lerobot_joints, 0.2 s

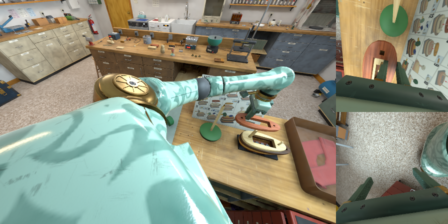R joints -39 0 8 105 19 -101 36, 16 -340 734, -37 -26 -89, 9 94 -31, 110. L joints 65 28 -50 65 102 -128 -149, 568 271 1045, -1 0 -100, 64 77 0, 22. Torso joints 446. Base. Head 69 48. Camera 62 73 1481, 24 62 -75, 93 -36 0
{"right_j1.pos": -38.8, "right_j2.pos": -0.2, "right_j3.pos": 8.3, "right_j4.pos": 104.7, "right_j5.pos": 18.7, "right_j6.pos": -100.9, "right_j7.pos": 36.4, "right_grip.pos": 100, "left_j1.pos": 65.3, "left_j2.pos": 28.0, "left_j3.pos": -49.7, "left_j4.pos": 65.3, "left_j5.pos": 101.8, "left_j6.pos": -127.6, "left_j7.pos": -149.3, "left_grip.pos": 20, "t1.pos": 446.4, "forward.pos": 0.0, "left.pos": 0.0, "turn_left.pos": 0.0, "pan.pos": 69.2, "tilt.pos": 48.4}

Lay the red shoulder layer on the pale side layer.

{"right_j1.pos": -38.8, "right_j2.pos": -0.2, "right_j3.pos": 8.3, "right_j4.pos": 104.7, "right_j5.pos": 18.7, "right_j6.pos": -100.9, "right_j7.pos": 36.4, "right_grip.pos": 100, "left_j1.pos": 63.5, "left_j2.pos": 27.9, "left_j3.pos": -49.1, "left_j4.pos": 65.1, "left_j5.pos": 99.0, "left_j6.pos": -124.6, "left_j7.pos": -152.0, "left_grip.pos": 0, "t1.pos": 446.5, "forward.pos": 0.0, "left.pos": 0.0, "turn_left.pos": 0.0, "pan.pos": 69.1, "tilt.pos": 48.4}
